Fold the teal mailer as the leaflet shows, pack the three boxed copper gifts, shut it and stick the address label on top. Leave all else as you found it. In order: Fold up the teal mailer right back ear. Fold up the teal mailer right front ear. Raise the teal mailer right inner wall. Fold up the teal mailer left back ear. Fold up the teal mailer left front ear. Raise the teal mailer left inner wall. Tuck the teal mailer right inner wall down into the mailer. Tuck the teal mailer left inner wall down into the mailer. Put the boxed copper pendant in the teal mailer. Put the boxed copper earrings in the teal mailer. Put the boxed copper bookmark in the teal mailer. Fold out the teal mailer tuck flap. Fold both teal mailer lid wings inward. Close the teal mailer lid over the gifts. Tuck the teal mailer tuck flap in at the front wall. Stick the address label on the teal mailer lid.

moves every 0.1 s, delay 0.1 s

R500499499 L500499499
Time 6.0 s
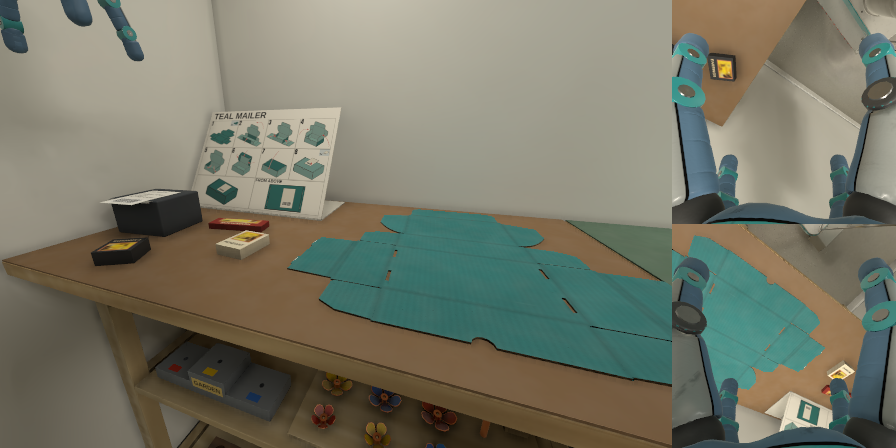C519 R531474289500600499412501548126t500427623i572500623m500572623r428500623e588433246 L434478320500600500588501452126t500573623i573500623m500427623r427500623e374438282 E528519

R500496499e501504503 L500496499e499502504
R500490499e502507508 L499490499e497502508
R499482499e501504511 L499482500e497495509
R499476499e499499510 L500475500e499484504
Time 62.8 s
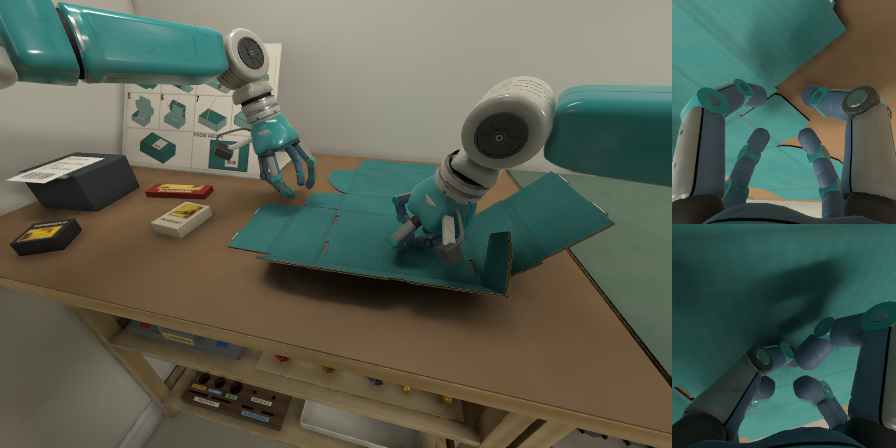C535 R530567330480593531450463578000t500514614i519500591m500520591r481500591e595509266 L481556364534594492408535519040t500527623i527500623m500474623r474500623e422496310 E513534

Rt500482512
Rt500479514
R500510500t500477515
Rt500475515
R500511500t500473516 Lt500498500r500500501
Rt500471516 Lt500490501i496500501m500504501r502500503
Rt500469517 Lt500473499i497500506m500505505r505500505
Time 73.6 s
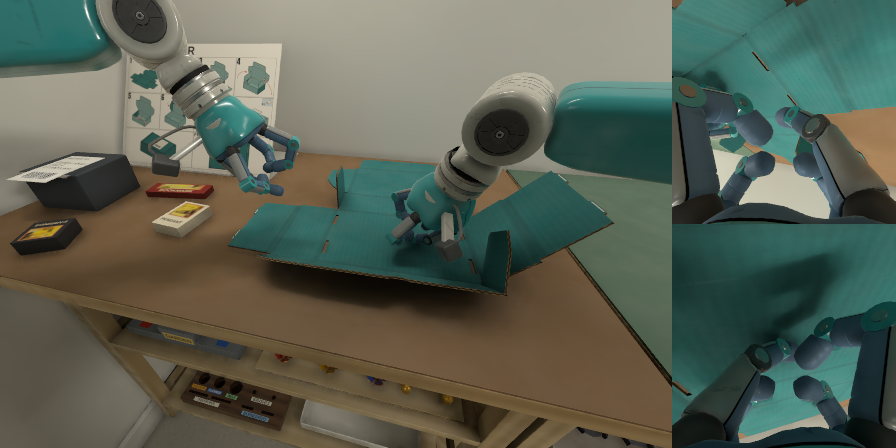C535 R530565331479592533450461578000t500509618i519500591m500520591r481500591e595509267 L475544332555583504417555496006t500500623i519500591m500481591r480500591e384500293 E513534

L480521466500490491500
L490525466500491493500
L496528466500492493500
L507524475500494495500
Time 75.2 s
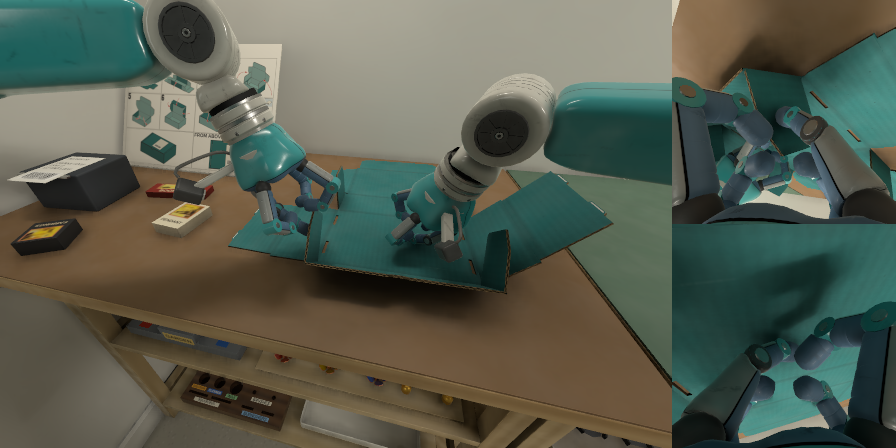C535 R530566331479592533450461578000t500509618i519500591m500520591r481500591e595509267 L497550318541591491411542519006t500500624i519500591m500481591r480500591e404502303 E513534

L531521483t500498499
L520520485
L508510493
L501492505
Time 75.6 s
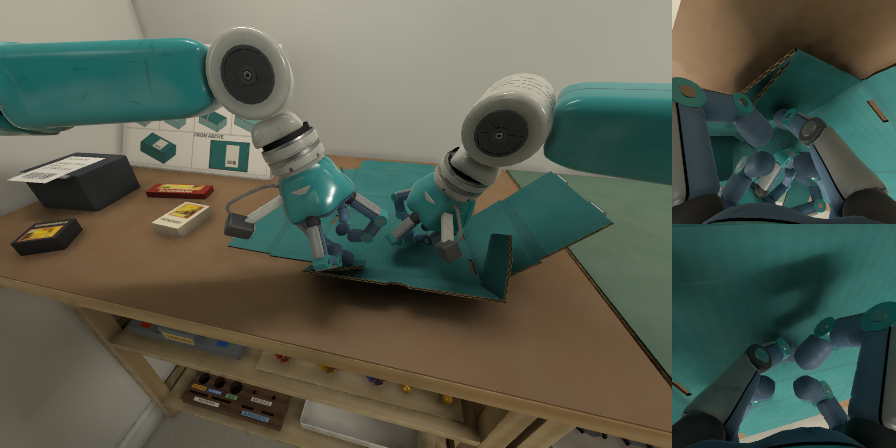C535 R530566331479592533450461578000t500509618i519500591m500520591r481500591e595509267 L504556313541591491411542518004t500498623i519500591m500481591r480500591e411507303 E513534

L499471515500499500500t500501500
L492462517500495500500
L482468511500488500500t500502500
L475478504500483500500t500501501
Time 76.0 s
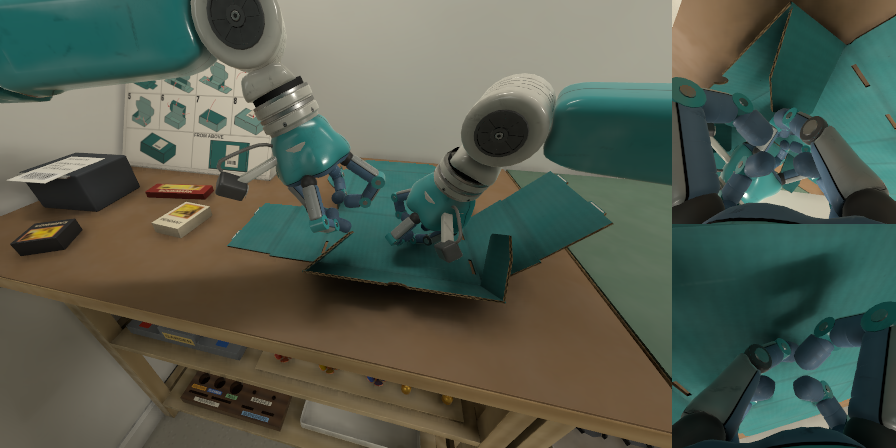C535 R529566331479592533450461578000t500509618i519500591m500520591r481500591e595509267 L500543318542591495410542510005t500499623i519500591m500481591r480500591e407500305 E513534

L473484502500482500500
L475488501500482500500
L477493502500482500500
L479498503499483500500
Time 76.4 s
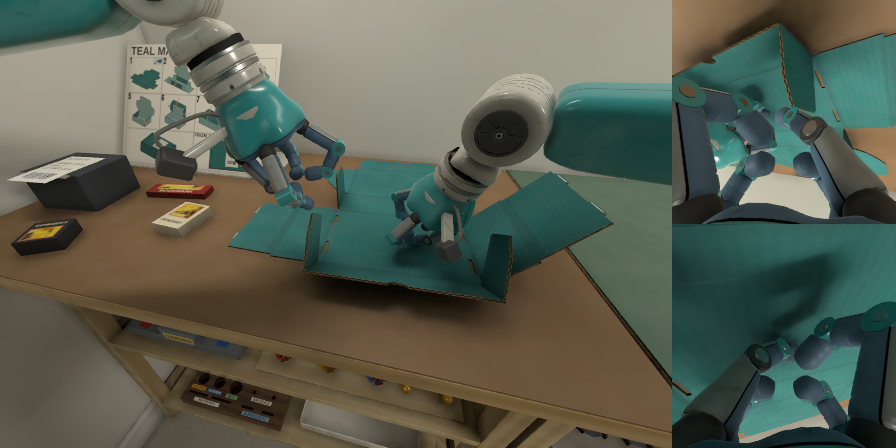C535 R530566331479592533450461578000t500509618i519500591m500520591r481500591e595509267 L489537318542590507411543485006t500500624i519500591m500481591r480500591e396497302 E513534

L480503503499483500500
L481505503500482501500
L483507503500482501500
L484508503500482500500
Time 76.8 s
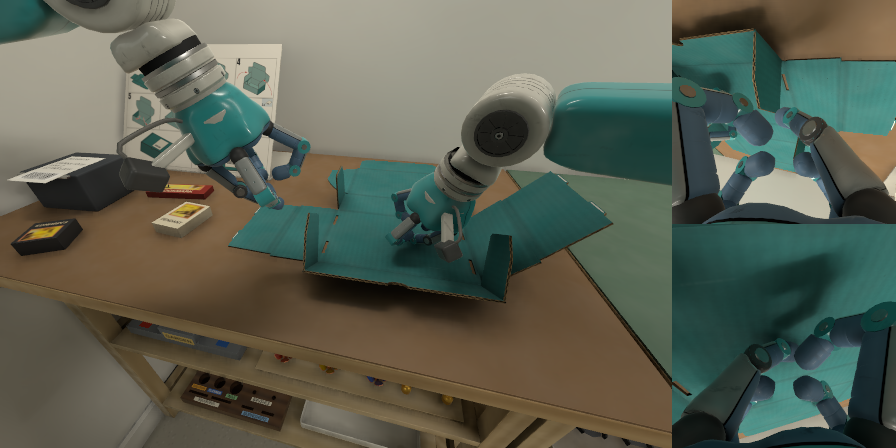C535 R530566331479592533450461578000t500509618i519500591m500520591r481500591e595509267 L481539319538591518418542462006t500500624i519500591m500481591r480500591e390498298 E513534

L483508504500482500500
L483508504500483500500
L483508504500483500500
L484509504500482500500
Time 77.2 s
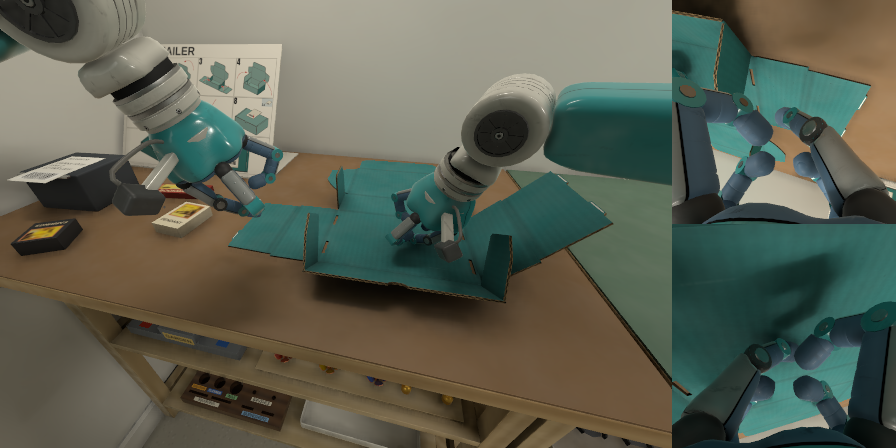C535 R530566331479592533450461578000t500509618i519500591m500520591r481500591e595509267 L473543320532590528431543442006t500500624i519500591m500481591r480500591e385500294 E513534

L485510504499482500500
L487511504499482500500
L488511504500482500500
L490512503500483500500
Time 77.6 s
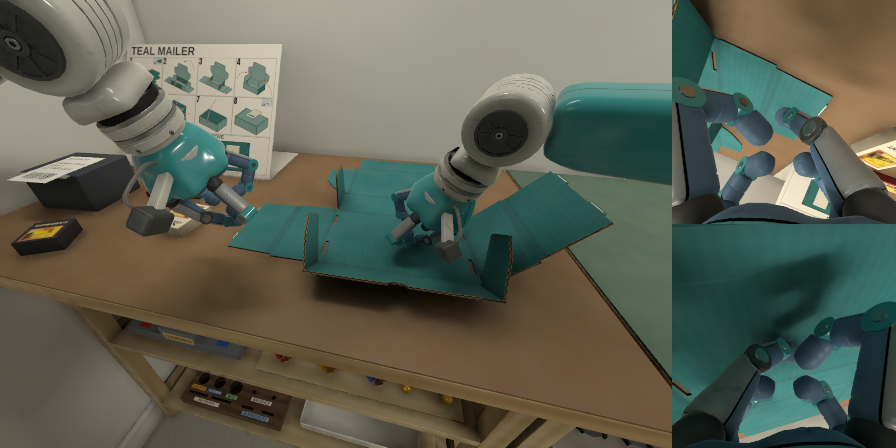C535 R530566331479592533450461578000t500509618i519500591m500520591r481500591e595509267 L467548321524591535450542425006t500500624i519500591m500481591r480500591e383504290 E513534

L491514503500483501500
L493515504500482501500
L494516504500482500500
L495518504500485500500
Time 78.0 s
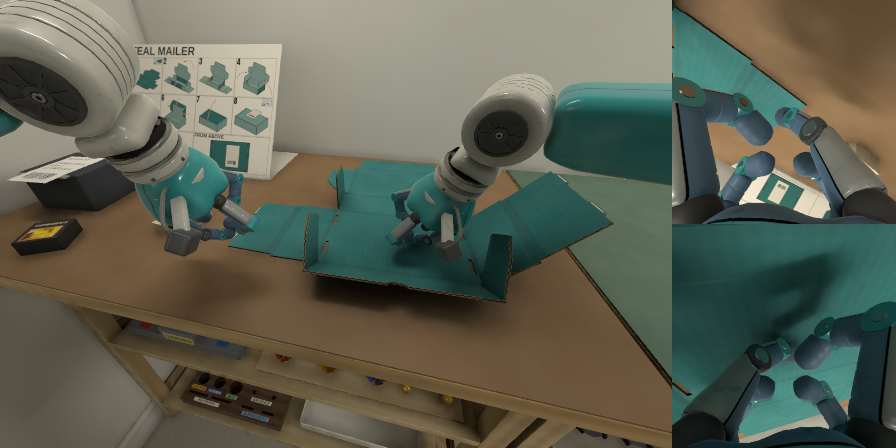C535 R530566331479592533450461578000t500509618i519500591m500520591r481500591e595509267 L463554323513591540472542414006t500500624i519500591m500481591r480500591e385510288 E513534

L496520503500489500500
L498517502500493500500e503507497
Le501502500
L500501502
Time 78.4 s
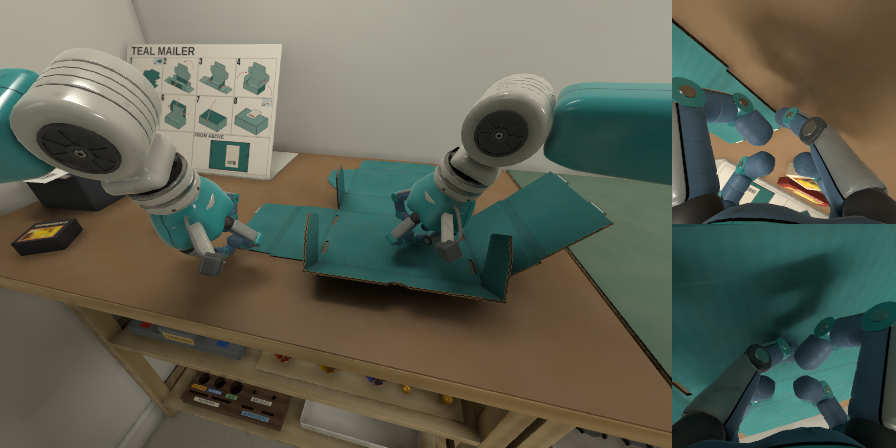C535 R530566331479592533450461578000t500509618i519500591m500520591r481500591e595509267 L462560323509590542482543411006t500500624i519500591m500481591r480500591e386514287 E513534

hold
hold
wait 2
L500501503
L501502504
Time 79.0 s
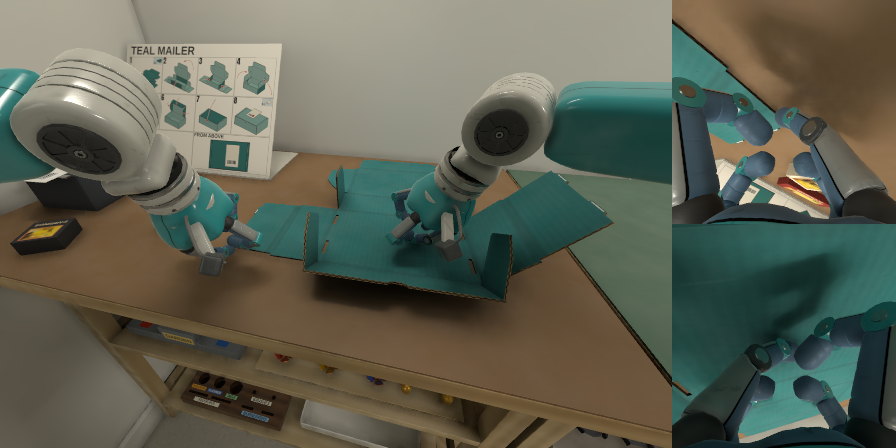C535 R530565331479592533450461578000t500509618i519500591m500520591r481500591e595509267 L461560323509590542481543411006t500500624i519500591m500481591r480500591e386514287 E513534

L501501503
hold
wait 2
L499502501
L498503500499500500500
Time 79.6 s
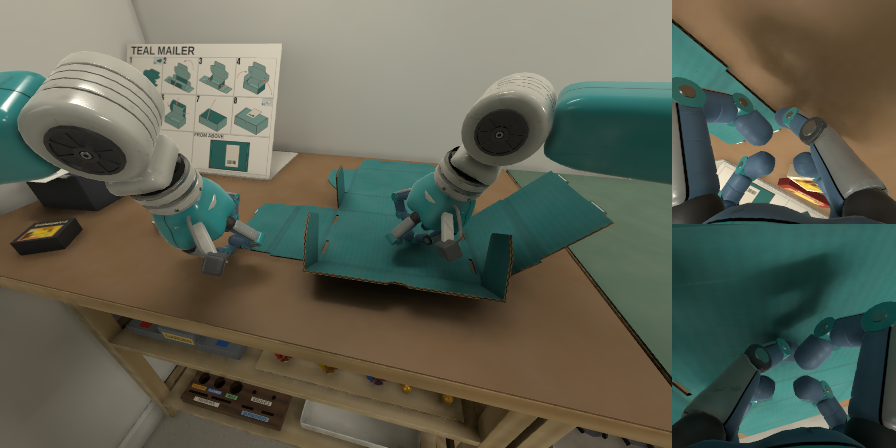C535 R530565331479592533450461578000t500509618i519500591m500520591r481500591e595509267 L462561324509590542481543411006t500500624i519500591m500481591r480500591e386514287 E513534

L498505500
L499505501
L500506502
L501506502
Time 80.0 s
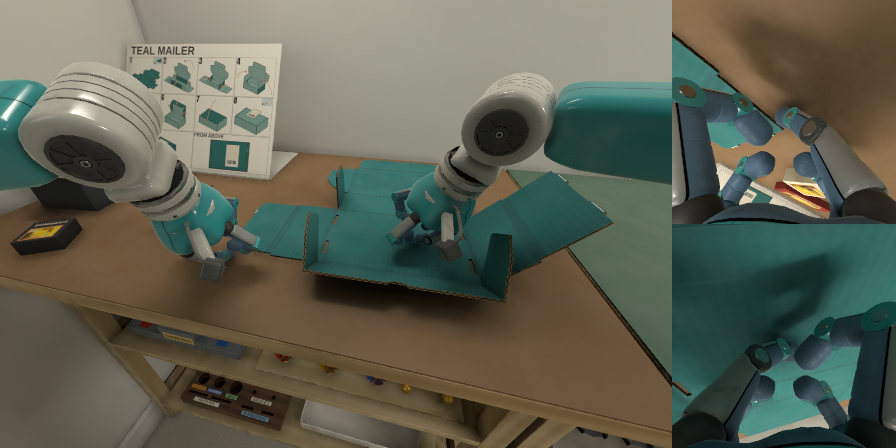C535 R530565331479592533450461578000t500509618i519500591m500520591r481500591e595509267 L461563323509591541481542411005t500499623i519500591m500481591r480500591e386515286 E513534

L500499501
Lt500503501
Lt500503501
L501500502t500501500
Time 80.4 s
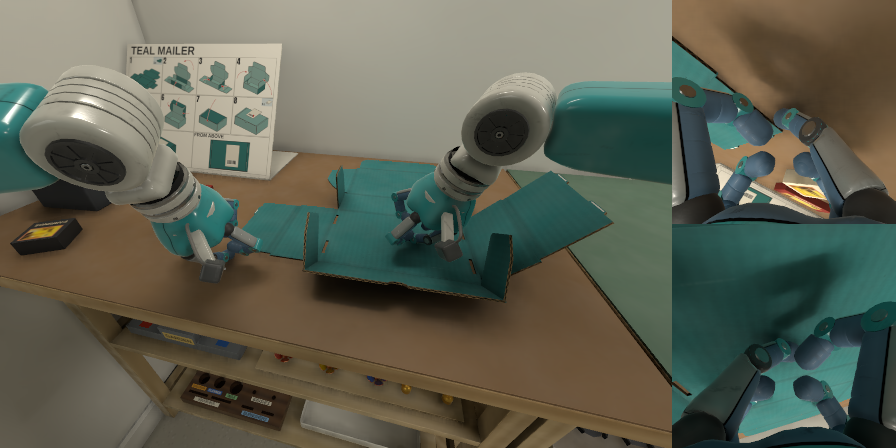C535 R530565331479592533450461578000t500509618i519500591m500520591r481500591e595509267 L461563323509591541481542411005t500500623i519500591m500481591r480500591e386515286 E513534

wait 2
L500500502
L500500503
L501499504
L501499505
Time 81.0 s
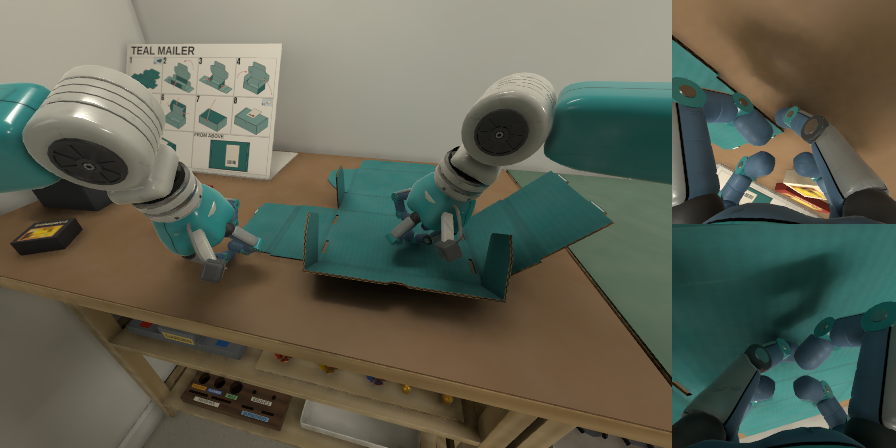C535 R530565331479592533450461578000t500509618i519500591m500520591r481500591e595509267 L461563324509591541481542411006t500500623i519500591m500481591r480500591e386514286 E513534

L501500506
L501500506
L502500506
L502500506
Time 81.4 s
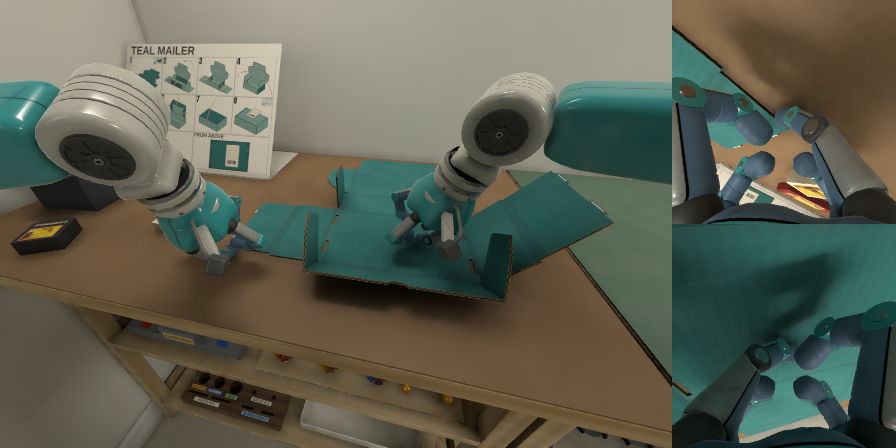C535 R530565331479592533450461578000t500509618i519500591m500520591r481500591e595509267 L461563325509591541481542411006t500500623i519500591m500481591r480500591e387514287 E513534

L501500506
L501500506
L501500505
L501500505
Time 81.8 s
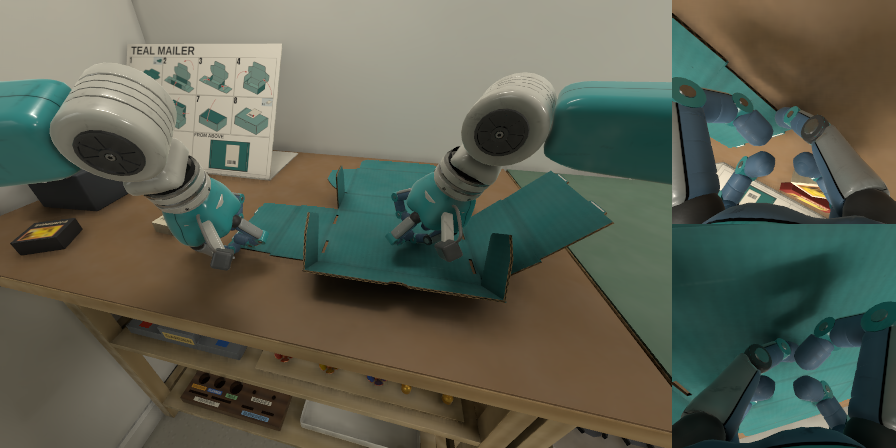C535 R530565331479592533450461578000t500509618i519500591m500520591r481500591e595509267 L462563327509591541482542411006t500500623i519500591m500481591r480500591e388514287 E513534

L500500501
hold
Lt500499500
hold
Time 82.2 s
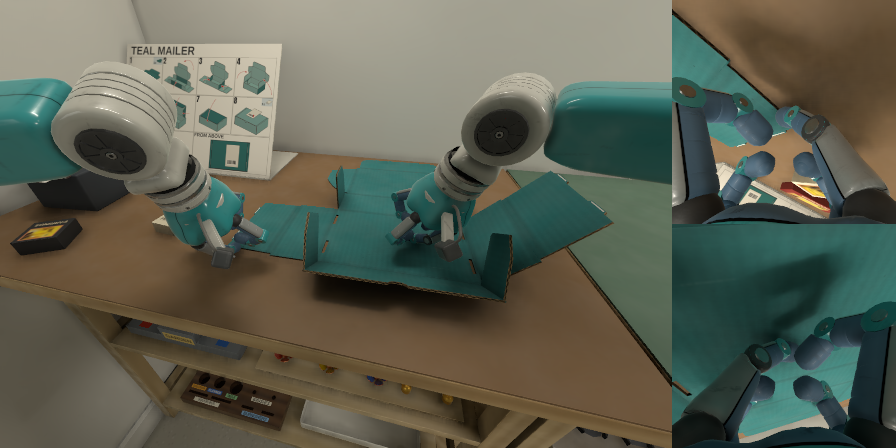C535 R530565331479592533450461578000t500509618i519500591m500520591r481500591e595509267 L462563327509591541482542411006t500500623i519500591m500481591r480500591e387514287 E513534

hold
hold
L500502503503500500500
L500503504507500499500
L500503504512500498500
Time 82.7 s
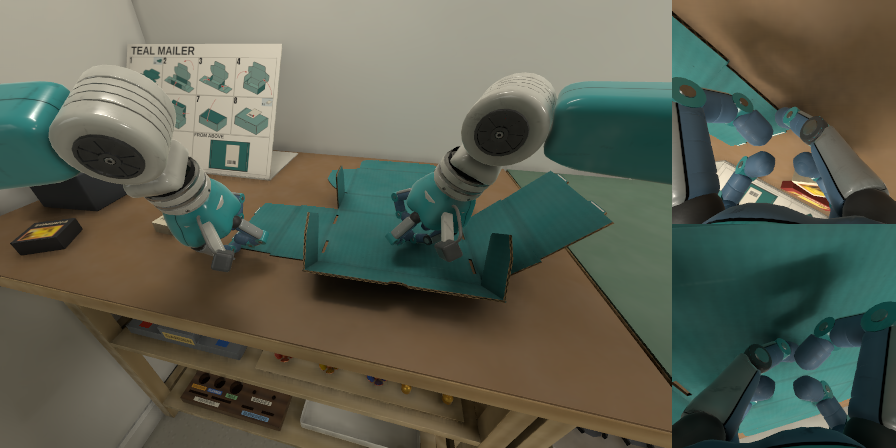C535 R530565332479592533450461578000t500509618i519500591m500520591r481500591e595509267 L462563327510587547482548414005t500500623i519500591m500481591r480500591e387515286 E513534

L500503504516500497500
L500503504518500496500
L500503503518500496500
L500502503517500497500
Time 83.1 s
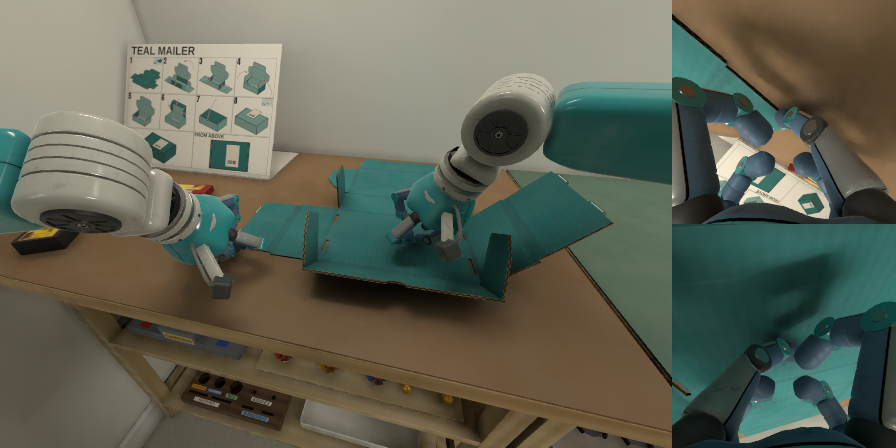C535 R530565332479592533450461578000t500509617i519500591m500520591r481500591e595509267 L462563328514574566484567427005t500500623i519500591m500481591r480500591e384520279 E513534

L501501503515500497500
R502520496 L501498504513500497500t500501500
L501496504512500497500e498505491
L502493505511500497500
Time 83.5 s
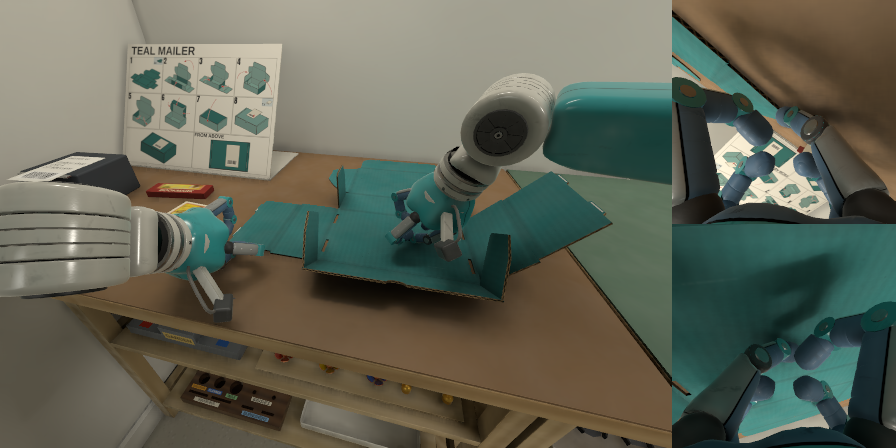C535 R530566332480592533450461578000t500509617i519500591m500520591r481500591e595509267 L462562327516559579487580442008t500502624i519500591m500481591r480500591e382523274 E513534

L502490505510500498500t500498499
Rt500456515 L503486505509500498500t500497498
L505483506508500498500
Rt500457515 L507481506t500496498
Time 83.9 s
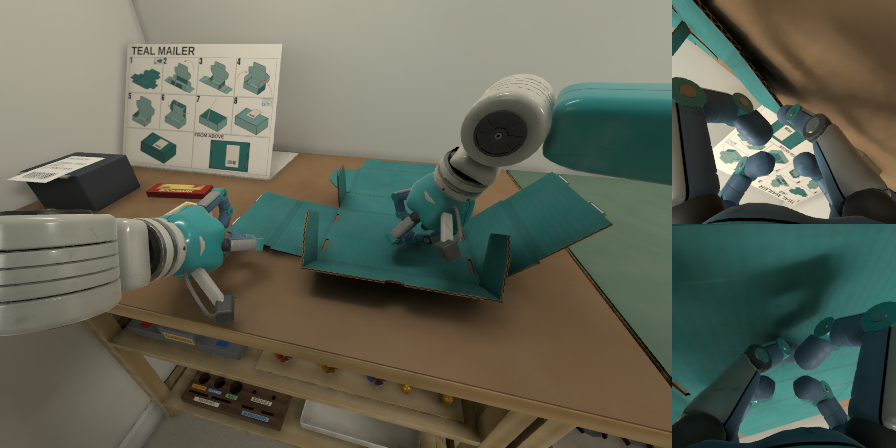C535 R530566332480592533450461578000t500509617i519500591m500520591r481500591e595509267 L463556328518548586490588453007t500501623i519500591m500481591r480500591e382524272 E513534

Rt500458516 L509478505
R502520495 L511477504501500500500e508498513
R502520495 L512478504t500497499e510498514
Rt500455516 L514480504500500500500
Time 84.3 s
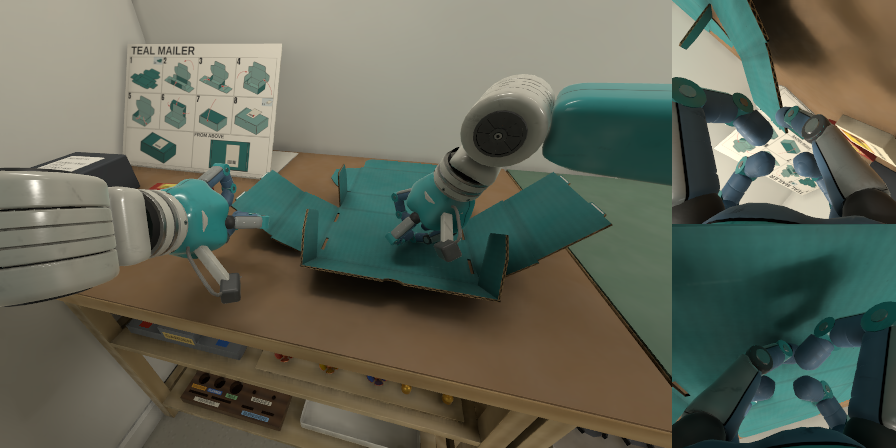C535 R530566332480592533450461578000t500511617i519500591m500520591r481500591e595509267 L466548328518547586489588454006t500500623i519500591m500481591r480500591e385524276 E513534

L515480503498500500500
R502520495 L516482502497500501500
L516484503497500501500
L516486503496500501500
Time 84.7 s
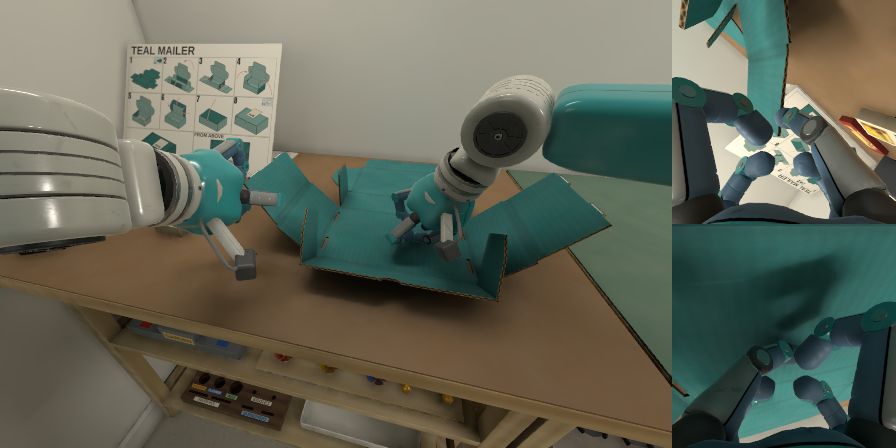C535 R530566332479592533450461578000t500511617i519500591m500520591r481500591e595509267 L472541327518551584489586450005t500499623i519500591m500481591r480500591e392525281 E513534

L514489503496500501500
R502521494 L510492502497500500500
L504496501497500500500
L499501495495500501500e501498502
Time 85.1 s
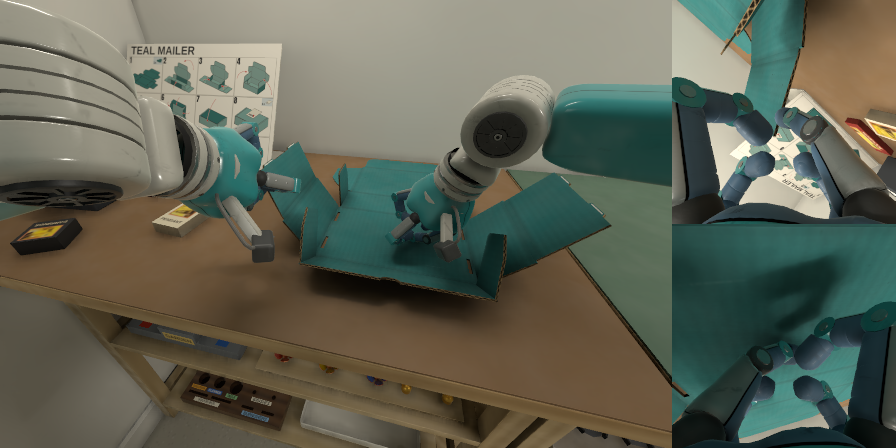C535 R530566332479592533450461577000t500511616i519500591m500520591r481500591e595509267 L476538326517556581488583446005t500499623i519500591m500481591r480500591e397525284 E513534

L493507489492499502500t500501500e496499499
L484514493488500502500
L478519501486500503500
L485513503491500502500
